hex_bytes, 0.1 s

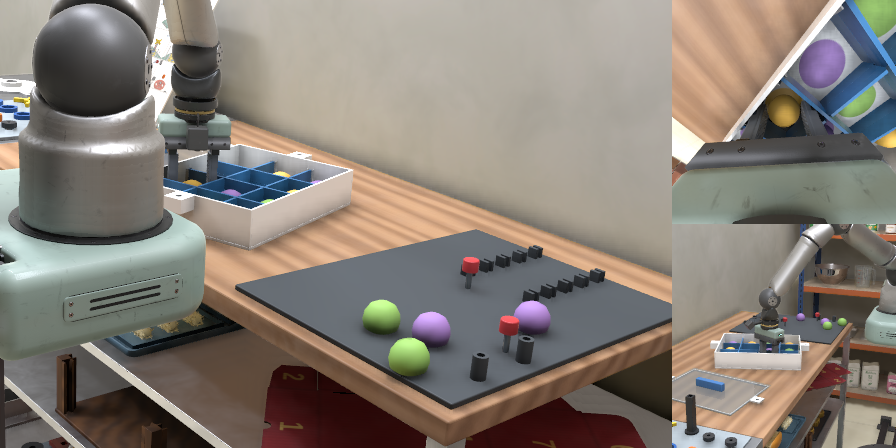R -194 474 1566, 0 100 0, 96 0 27, 48. Base. Camera 499, 3 31 95, 100 -8 0

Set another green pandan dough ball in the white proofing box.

80280172C800800800904800800800
